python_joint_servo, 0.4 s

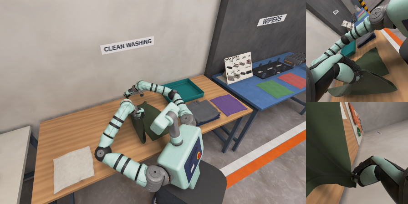R joints 92 68 -53 74 105 -60 -19, 740 -284 175, 46 -14 -88, 58 79 17, 0, tips 13 35 103, 18 47 105, 4 45 104. L joints 112 39 -43 101 141 -100 27, 409 -55 274, 0 0 -100, 12 99 0, 0, tips 13 -36 103, 19 -46 105, 3 -46 105. Torso joints 120. Base. Camera -72 517 1064, 42 -63 -65, -84 -54 -2
right.servo_j([1.598, 1.195, -0.920, 1.288, 1.838, -1.041, -0.329])
right.gripper.move(0.000)
right.move_thumb(0.013, 0.035, 0.103)
right.move_index(0.018, 0.047, 0.105)
right.move_middle(0.004, 0.045, 0.104)
left.servo_j([1.958, 0.689, -0.754, 1.758, 2.455, -1.737, 0.476])
left.gripper.move(0.000)
left.move_thumb(0.013, -0.036, 0.103)
left.move_index(0.019, -0.046, 0.105)
left.move_middle(0.003, -0.046, 0.105)
torso.move(0.120)
base.move(0.000, 0.000, 0.000)

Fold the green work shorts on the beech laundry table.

right.servo_j([1.642, 1.111, -0.940, 1.229, 1.788, -1.043, -0.296])
right.move_thumb(0.017, 0.062, 0.088)
right.move_index(0.016, 0.027, 0.096)
right.move_middle(0.004, 0.037, 0.100)
left.servo_j([1.919, 0.747, -0.723, 1.751, 2.507, -1.790, 0.437])
left.move_thumb(0.014, -0.047, 0.099)
left.move_index(0.017, -0.036, 0.101)
left.move_middle(0.003, -0.043, 0.103)
base.move(-0.014, -0.026, 0.000)
